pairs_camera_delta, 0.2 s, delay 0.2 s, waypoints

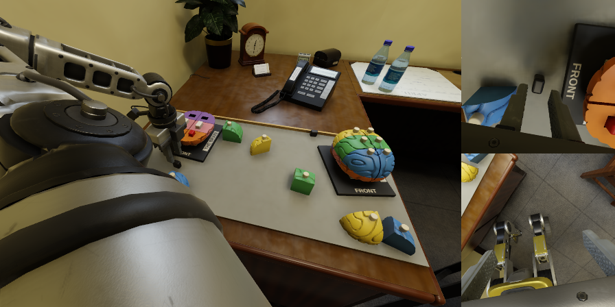R 307 136 46, 0 71 71, 58 57 -58, 110. L -170 4 588, 0 71 71, 43 -64 64, 28. Base. Head 54 45. Camera 1232, 0 -71 -71

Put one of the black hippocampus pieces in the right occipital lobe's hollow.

R: position x=+0 y=+0 z=+1 | L: position x=+0 y=+20 z=+20 rotation rx=-0.1 ry=+0.0 rz=+0.0 | base forward=-1 left=+0 turn_left=+0.0
